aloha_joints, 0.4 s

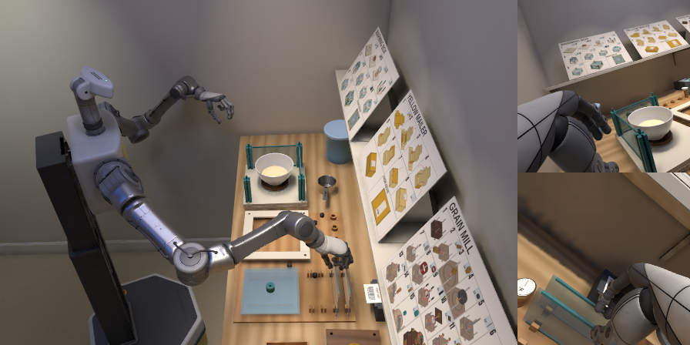R joints 32 73 -26 85 53 -61 40, 684 -638 159, 4 -2 -100, 92 -38 5, 18, tips 16 34 134, 25 68 135, 6 68 135, -11 43 71. L joints 16 43 7 127 72 -68 13, 588 263 236, 19 -52 -83, -81 40 -44, 40, tips 14 -23 134, 26 -79 135, 7 -79 135, -11 -43 71. Torso joints 772. Base. Camera 139 -1575 1432, 24 74 -63, 93 -35 -6
[0.287, 0.743, 0.117, 2.223, 1.261, -1.195, 0.228, 0.39, 0.014, -0.023, 0.134, 0.026, -0.079, 0.135, 0.007, -0.079, 0.135, -0.011, -0.043, 0.071, 0.550, 1.267, -0.455, 1.482, 0.921, -1.067, 0.692, 0.17, 0.016, 0.034, 0.134, 0.025, 0.068, 0.135, 0.006, 0.068, 0.135, -0.011, 0.043, 0.071, 0.772, 0.000, 0.000, 0.000]

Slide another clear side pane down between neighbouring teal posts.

[0.287, 0.743, 0.117, 2.223, 1.261, -1.196, 0.229, 0.39, 0.014, -0.023, 0.134, 0.026, -0.079, 0.135, 0.007, -0.079, 0.135, -0.011, -0.043, 0.071, 0.551, 1.266, -0.456, 1.487, 0.917, -1.071, 0.697, 0.17, 0.016, 0.034, 0.134, 0.025, 0.067, 0.135, 0.006, 0.067, 0.135, -0.011, 0.043, 0.071, 0.772, 0.000, 0.000, 0.000]
